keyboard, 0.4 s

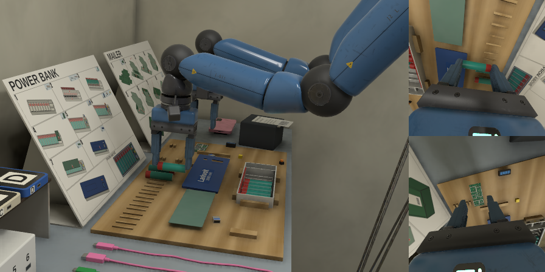R 22 353 1364, 0 100 0, 97 0 -23, 46. L -47 367 1056, -1 100 0, -99 -1 17, 64. Base. Camera 435, 2 28 96, 100 -7 0

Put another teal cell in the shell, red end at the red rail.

L> d86 w16 x4
